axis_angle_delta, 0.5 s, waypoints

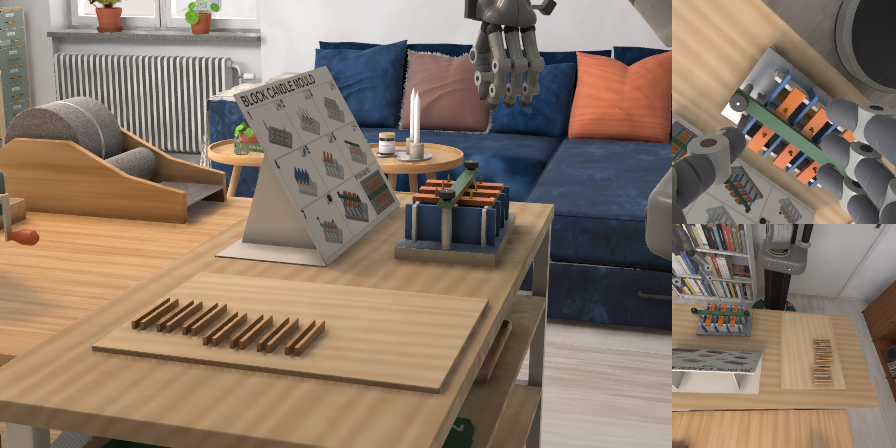R 484 -286 1029, 1 0 -100, -70 71 -1, 60, tips 0 -43 176, 30 40 178, 0 41 179, -30 40 178. Camera -26 1428 1264, 41 -87 -26, -90 -43 -1

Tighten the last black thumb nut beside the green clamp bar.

position: -1.9 1.3 0.7; rotation: 0.44 0.90 -0.04 0.6; gripper: 6.1; thumb: 0.0 0.0 0.0; index: 0.0 -0.1 0.0; middle: 0.0 0.0 0.0; ring: 0.0 0.0 0.0
